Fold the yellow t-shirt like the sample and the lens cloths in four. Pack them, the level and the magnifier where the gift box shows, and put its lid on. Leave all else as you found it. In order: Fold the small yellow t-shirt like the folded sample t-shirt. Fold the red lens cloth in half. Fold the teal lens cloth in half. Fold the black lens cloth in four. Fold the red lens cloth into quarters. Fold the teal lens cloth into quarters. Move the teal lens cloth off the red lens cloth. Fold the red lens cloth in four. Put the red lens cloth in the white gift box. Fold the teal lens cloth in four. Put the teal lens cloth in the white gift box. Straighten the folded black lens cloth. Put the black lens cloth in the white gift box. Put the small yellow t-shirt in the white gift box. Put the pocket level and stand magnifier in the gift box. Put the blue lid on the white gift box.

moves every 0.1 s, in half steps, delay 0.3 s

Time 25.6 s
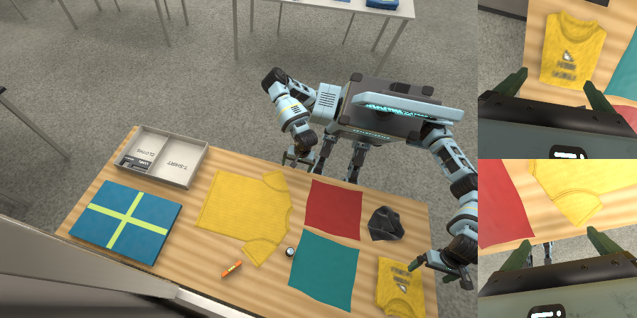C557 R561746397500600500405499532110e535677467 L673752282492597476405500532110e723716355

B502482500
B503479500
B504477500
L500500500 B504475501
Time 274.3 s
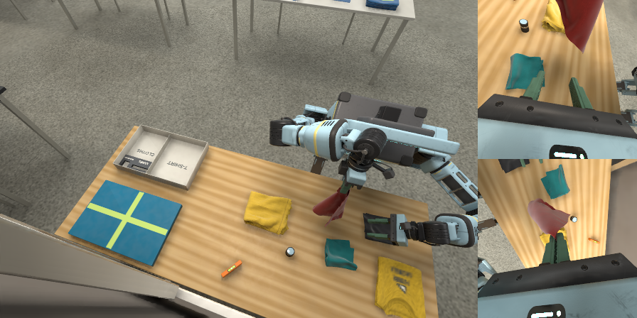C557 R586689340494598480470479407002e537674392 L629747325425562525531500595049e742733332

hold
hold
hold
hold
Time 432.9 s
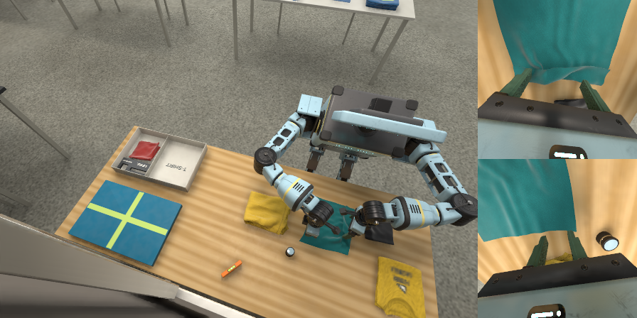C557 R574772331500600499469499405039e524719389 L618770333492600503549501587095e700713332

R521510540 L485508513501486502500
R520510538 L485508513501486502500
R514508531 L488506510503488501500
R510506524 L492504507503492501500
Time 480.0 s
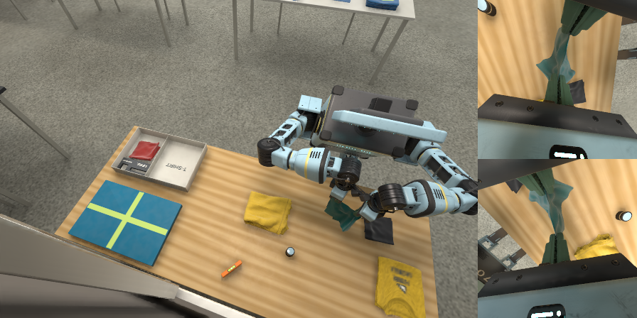C557 R598734349511599491439499421002e527702389 L615733336489599508561500579003e696694337

R494492495501470502500 L510490512499470498500
R497492497499480503500 L507492508499480498500
R497496499500490500500 L506496505500490500500
R497498499500496500500
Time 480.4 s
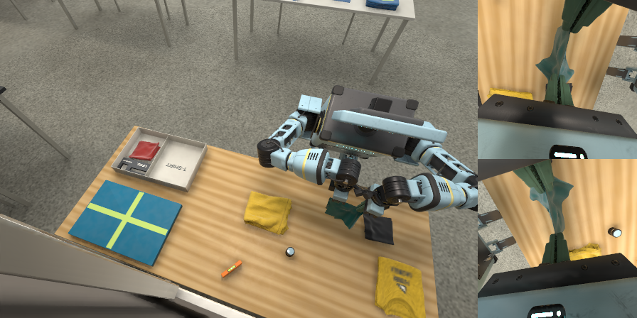C557 R597731348513599495464500407002e528703389 L617730340487599505536500593003e701690339

hold
R498500501 L501502497
hold
hold
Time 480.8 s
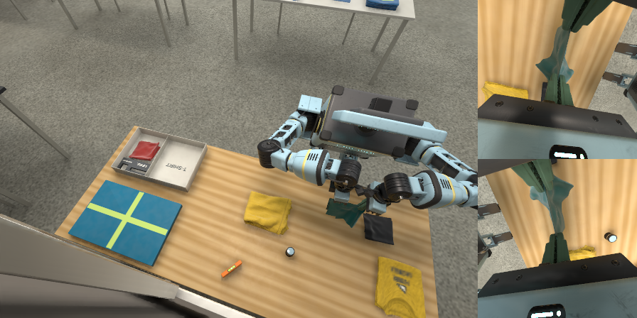C557 R597730348513599495470499405002e528703388 L618729341486599505531500595003e702689339

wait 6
B500499500
B500498500
B499496500
B499495500
L502500499499500498500 B499494500
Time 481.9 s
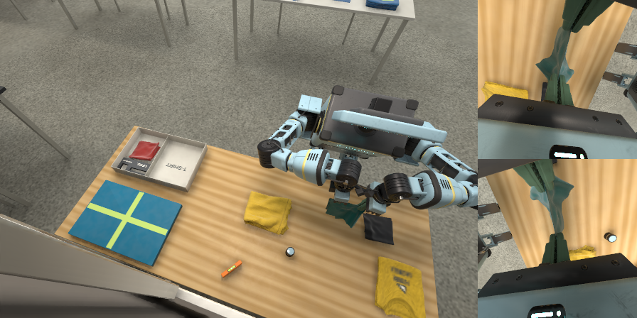C557 R597730348513599495470499405002e528703388 L618730341486599505531500595003e701689339

B499492500
B498491500
B498489500
B498488500
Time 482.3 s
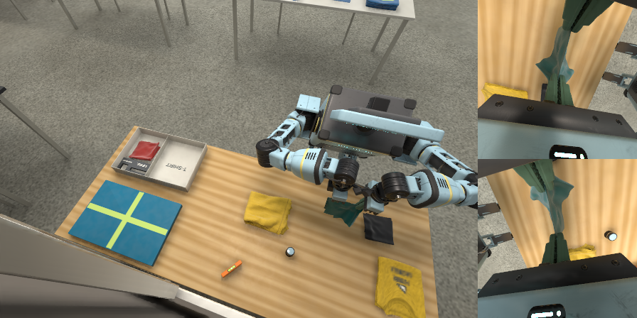C557 R595730349513599495470499405002e525703390 L615729342486599505531500595003e699689340

B498487500
B498485499
B498484499
B497483500
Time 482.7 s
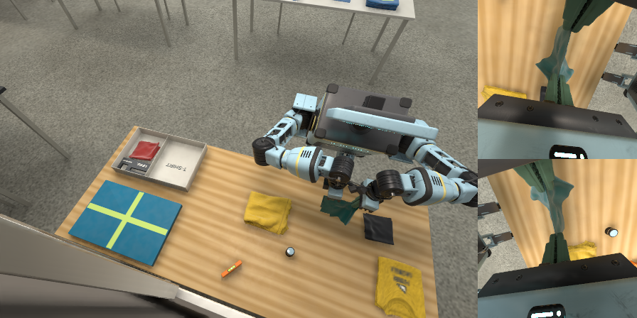C557 R591730351513599495470499405002e522703392 L612729344486599505531500595003e695689342

B497481500
B497480500
R496500501 B496479500
B496478500
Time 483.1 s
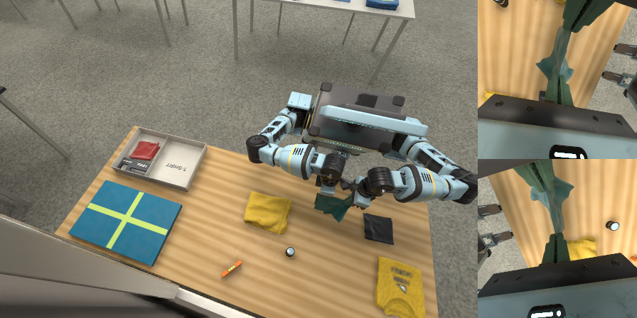C557 R584730354513599495470499405002e515703395 L605730347486599505531500595003e689689345

B496476500
B496475499
B496474499
B496474500
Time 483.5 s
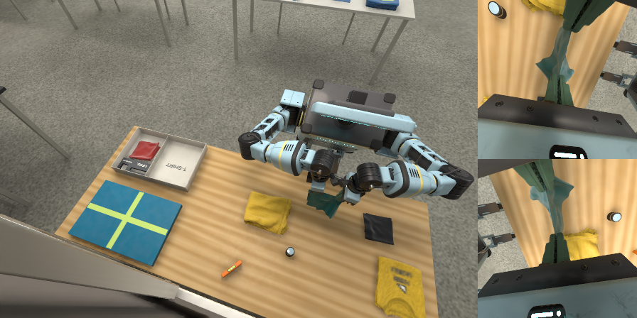C557 R576730358513599495470499405002e507703399 L597730351486599505531500595003e681689349

B495473500
B495471500
B495470499
B495469499
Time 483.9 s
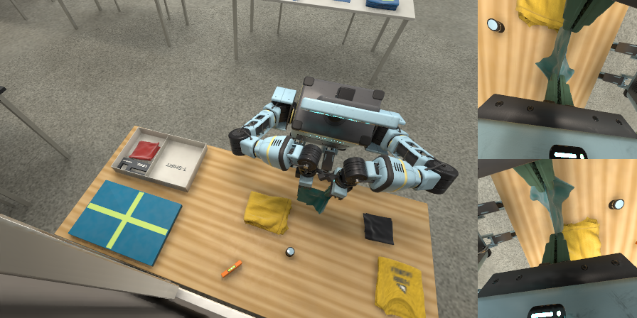C557 R565730364513599495469499405002e497703405 L586730357486599505531500595003e670689354

B495468500
B495467500
B495467500
B494466499
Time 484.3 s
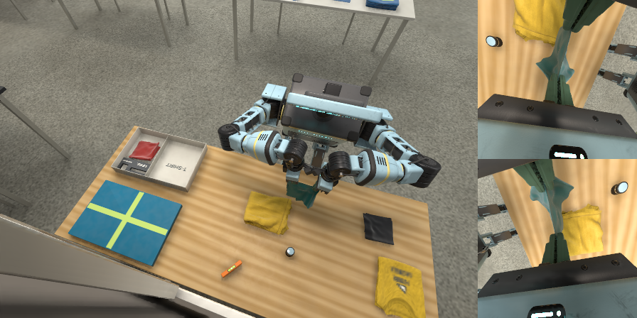C557 R553730370513599495469499405002e485703411 L574730363486599505531500595003e658689360

B494465499
B494464500
B494464500
B494463499
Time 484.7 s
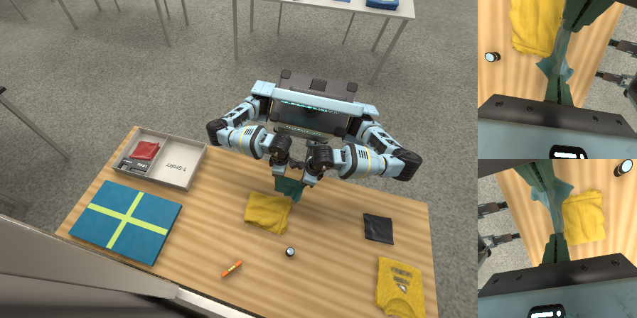C557 R540730377513599495469499405002e471703418 L561730369486599505531500595003e645689367

B494462499
B494462500
B494462500
B493461499
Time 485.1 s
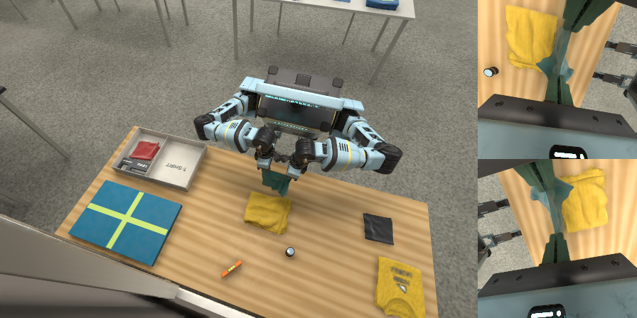C557 R526730384513599495469499405002e457703425 L546730377486599505532500595003e630689375

B493460499
B494460500
B494460500
B493460499
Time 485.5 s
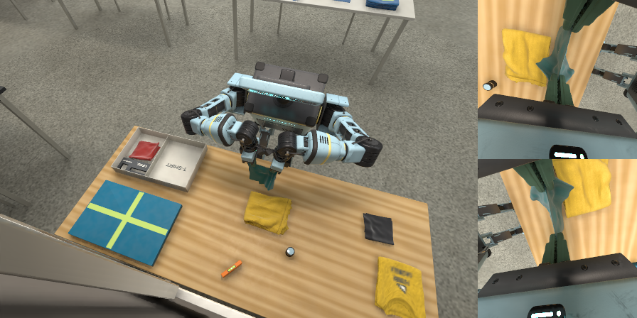C557 R510730392513599495469499405002e441703434 L531730385486599505532500595003e615689382

B493460499
B493459500
B493459500
B494459499
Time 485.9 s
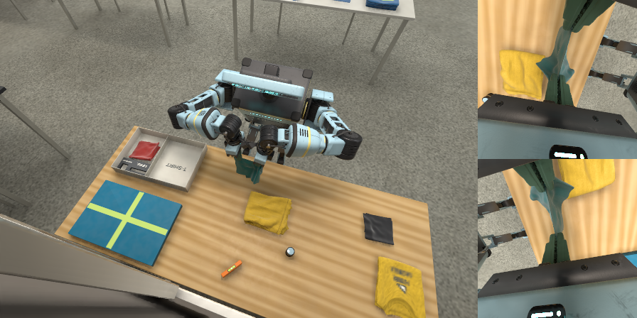C557 R494730401513599495469499405002e425703442 L515730393486599505532500595003e598689391

B494459499
B493459500
B493459500
B493459499
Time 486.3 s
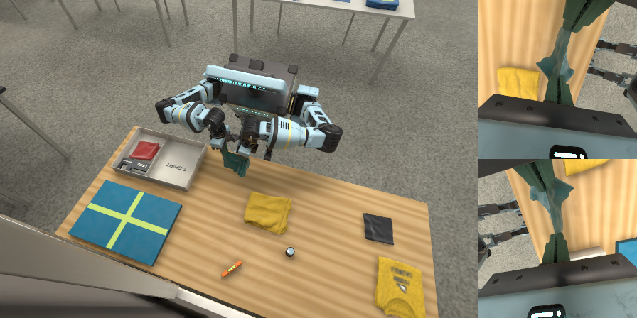C557 R478730409513599495469499405002e409703451 L498729402486599505532500595003e582689399

B493460499
B494460500
B494461500
B493460499
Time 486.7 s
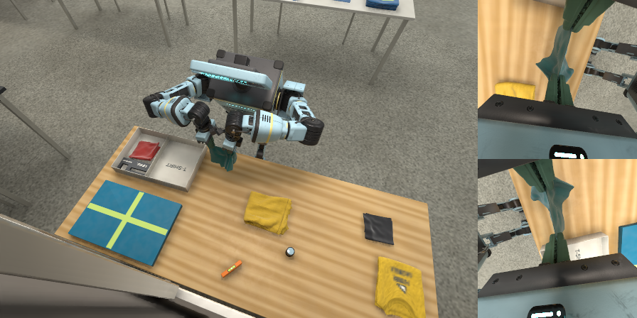C557 R461730418513599495468499405002e393703459 L482729411486599505532500595003e566689407

B493461499
B494461500
B494462500
B494462500
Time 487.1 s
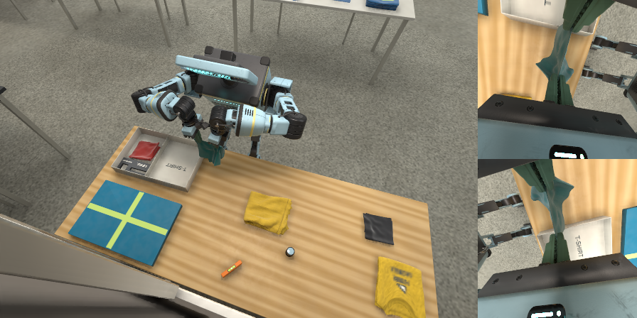C557 R445730426513599495468499405002e377703468 L466730419486599505532500595003e550689416

B494463499
B494464499
B494464499
B494465500
